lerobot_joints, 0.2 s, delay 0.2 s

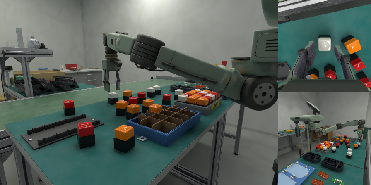R joints -46 109 86 68 -108 -100 -15, 820 98 91, -1 -1 -100, -17 -99 1, 52. Torso joints 523. Base. Camera 158 624 241, 65 -73 -21, -74 -67 0
{"j1.pos": -45.7, "j2.pos": 109.5, "j3.pos": 86.4, "j4.pos": 68.5, "j5.pos": -107.6, "j6.pos": -100.3, "j7.pos": -15.4, "grip.pos": 43, "t1.pos": 522.8, "forward.pos": 0.0, "left.pos": 0.0, "turn_left.pos": 0.0}

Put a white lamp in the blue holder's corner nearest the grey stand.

{"j1.pos": -45.9, "j2.pos": 109.2, "j3.pos": 86.4, "j4.pos": 69.1, "j5.pos": -107.1, "j6.pos": -99.7, "j7.pos": -15.7, "grip.pos": 43, "t1.pos": 522.8, "forward.pos": 0.0, "left.pos": 0.0, "turn_left.pos": 0.0}
